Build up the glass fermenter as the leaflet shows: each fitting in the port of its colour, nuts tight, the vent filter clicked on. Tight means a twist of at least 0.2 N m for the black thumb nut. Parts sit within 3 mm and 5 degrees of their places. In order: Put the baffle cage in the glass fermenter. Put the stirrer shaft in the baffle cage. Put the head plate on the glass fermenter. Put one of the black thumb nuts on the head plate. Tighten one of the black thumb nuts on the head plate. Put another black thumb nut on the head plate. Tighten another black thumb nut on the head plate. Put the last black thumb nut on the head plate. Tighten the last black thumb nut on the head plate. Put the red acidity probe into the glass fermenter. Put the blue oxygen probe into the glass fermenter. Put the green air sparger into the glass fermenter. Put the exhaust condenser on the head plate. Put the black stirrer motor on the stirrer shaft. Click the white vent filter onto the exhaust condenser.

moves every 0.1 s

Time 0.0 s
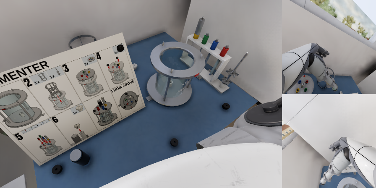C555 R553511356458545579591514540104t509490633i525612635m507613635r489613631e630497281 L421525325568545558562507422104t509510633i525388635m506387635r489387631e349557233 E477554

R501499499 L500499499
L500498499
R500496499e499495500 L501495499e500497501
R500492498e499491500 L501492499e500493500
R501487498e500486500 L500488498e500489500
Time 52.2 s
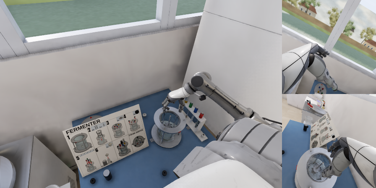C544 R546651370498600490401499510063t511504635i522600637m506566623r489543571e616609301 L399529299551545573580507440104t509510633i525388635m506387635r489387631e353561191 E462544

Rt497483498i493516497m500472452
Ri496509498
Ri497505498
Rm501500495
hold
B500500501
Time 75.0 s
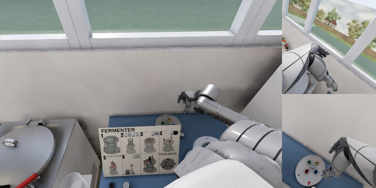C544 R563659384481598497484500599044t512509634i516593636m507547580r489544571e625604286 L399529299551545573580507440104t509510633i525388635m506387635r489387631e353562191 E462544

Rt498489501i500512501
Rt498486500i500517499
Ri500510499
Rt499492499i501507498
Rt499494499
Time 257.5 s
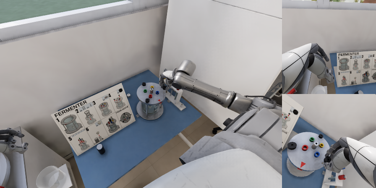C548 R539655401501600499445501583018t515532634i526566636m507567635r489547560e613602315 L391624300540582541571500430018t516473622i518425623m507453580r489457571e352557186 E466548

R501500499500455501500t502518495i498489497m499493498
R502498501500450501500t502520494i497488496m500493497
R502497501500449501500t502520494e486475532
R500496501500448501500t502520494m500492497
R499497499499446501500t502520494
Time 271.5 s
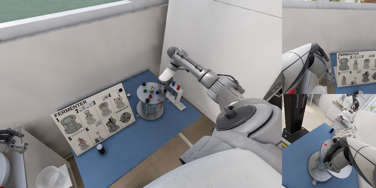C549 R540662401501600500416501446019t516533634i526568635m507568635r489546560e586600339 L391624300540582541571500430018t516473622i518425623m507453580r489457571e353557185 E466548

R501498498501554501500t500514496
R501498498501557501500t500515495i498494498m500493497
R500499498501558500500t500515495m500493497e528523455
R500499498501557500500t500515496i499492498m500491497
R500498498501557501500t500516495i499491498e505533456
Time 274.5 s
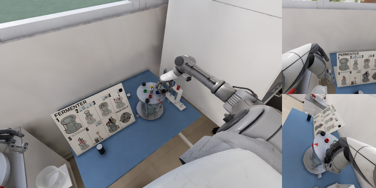C549 R540663401501600501401501487026t515530634i526572636m507573635r489543571e600605326 L391624300540582541572500430018t516473622i518425623m507453580r489457571e352557186 E466548

R500496499499442501500t501505500i500494500m500495500
R499497499499445500500t500504499i500497499m500498499
R499497500499463500500t501514496i499492498m500493498r500500497
R499497499499482500500t502523492i498488496m500489495
Rt502523492r500500497
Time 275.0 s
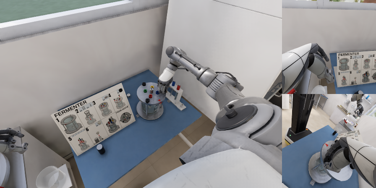C549 R540663401500600500428500431019t516534634i526569635m507568635r489543569e585598341 L391624300540582541572500430018t516473622i518425623m507453580r489457571e353557185 E466548

R500497498500498499500t502522492i498488496r500500497
Rt502520493i498490497m499492497r500500497
Rt501519494r500500497
R500497498500504500500t501517495i499491498m500493498r500500497
R500498498500523500500t501516495m500494498r500501497
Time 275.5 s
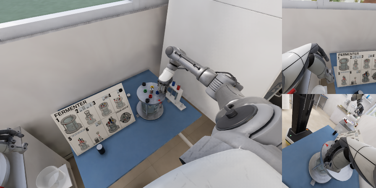C549 R540662401500600500426500433018t516534634i526568636m506568635r489543564e585598341 L391624300540582541572500430018t516473622i518425623m507453580r489457571e353557185 E466548

R500498498500543500500t501515496i499492498r500501497
R501498498500554500500t500512496i499494498m500495498
R501498498501557501500t500510497i499495498m500497498r500501498
R501498498501558501500t500508498i499496499m500497499e533520455
R500498498501558501500t500508498m500497499r500501499
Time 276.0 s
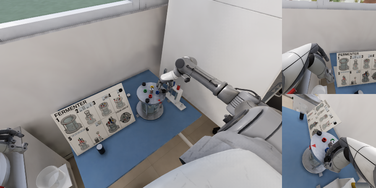C548 R540662401501600499403501522020t516533634i526569636m507569635r489545561e602605324 L391624300540582541571500430018t516473622i518425623m507453580r489457571e352557185 E466548

R500498498501558500500t500511497i498493498m500495498r500502499e509531457
R499498498502557500500t500512497m500494498
R499498498502557500500t500511497e472549464
R499498498502557500500t500511497i499494498m500495498
R499498499501558499500t500510497
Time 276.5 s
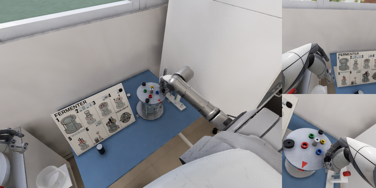C548 R539662401499600499457501590019t516533634i526569636m507569635r489547560e596625304 L391624300540582541571500430018t516473622i518425623m507453580r489457571e352557186 E466548

R499498499501558498500t500510497
R499498499501558498500t500510497
R500498499501558498500t500511497
R500498499500558498500t500512497
R500498499499554498500t500509498i499495499m500497499e436501521
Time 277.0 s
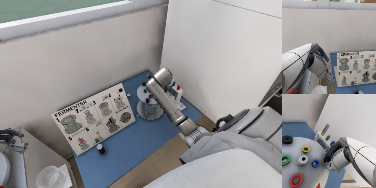C548 R539662401498600500563501578019t516533634i526568635m507568635r489547560e564639304 L391624300540582541572500430018t516473622i518425623m507453580r489457571e353557186 E466548

R499498499499537498500t500503499i500499500m500499500
R500498499500514498500t500499500i500501500m500501500
R501498499500483498500
R502499498500458499500t500499500i500501500m500501500e546500487
R502499498500446500500t500499500i500501500m500501500
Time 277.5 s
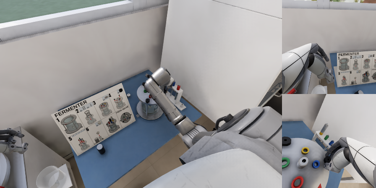C548 R540662401501600500551500586023t515531634i526571636m507570635r489547560e562639305 L391624300540582541571500430018t516473622i518425623m507453580r489457571e353557185 E466548

R502499499500442501500t500497500i500503500m500503500
R501499500500442501500t499495500i500506500m500506500r500499503e567479497
R501499499500442501500i500505500m500505500r500497506
R501499499500442501500m500502500r500497507
R502498499500442502500r500498507
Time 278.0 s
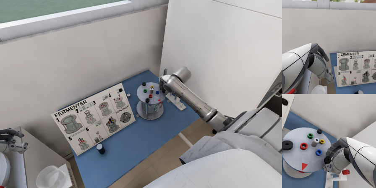C548 R539662401502600500453501588033t515526634i526576636m507576635r489544567e594627305 L391624300540582541571500430018t516473622i518425623m507453580r489457571e352557186 E466548

R502498499500443502500r500499505e542448530
R502498499499443502500e525450537
R501498500499442502500r500500502
R501498501499442502500t500502500i500497500m500499500e488469545
R500497501499443502500t501505500i500494500m500496500
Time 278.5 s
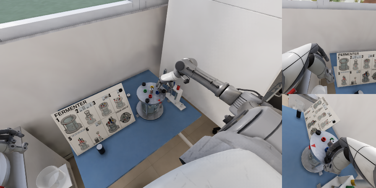C548 R540663401502600501400501507031t515527634i526575636m507575635r489543571e604604323 L391624300540582541572500430018t516473622i518425623m507453580r489457571e352557186 E466548

R499497500499443501500t501505500
R499497499499442501500t501505500i500494500m500496500
R499497499499445500500t501504500m500496500
R499497499499462500500t501508498i499495499m500497499r500500499
R500497499499482499500t502519494i498490497m499492497r500500497
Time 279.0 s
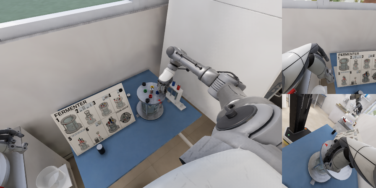C549 R540662401500600501427500431020t516533634i526569636m507569635r489543571e587597341 L391624300540582541572500430018t516473622i518425623m507453580r489457571e353557185 E466548

Rt502524491i498487495m499490496
Rt501520493i498489496m500492497r500500497
Rt501519494i498487496m500492497r500500497
Rt501518494i498488496r500500497
R500497498500503500500t501516495i499489497m500493498r500500497
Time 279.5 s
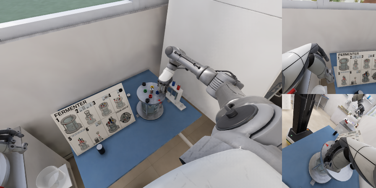C549 R540662401500600500429501430018t516534634i526568635m506568634r489544566e585597342 L391624300540582541572500430018t516473622i518425623m507453580r489457571e352557185 E466548

R500498498500522500500t501515495i499490497m500494498r500501497
R500498498500543500500t500514496i498491497m500495498r500501497
R501498497500555500500t500512497i498492498r500501497
R502498497501557501500t500512497i498493498m500496499
R501498498501558501500t500511497r500501498
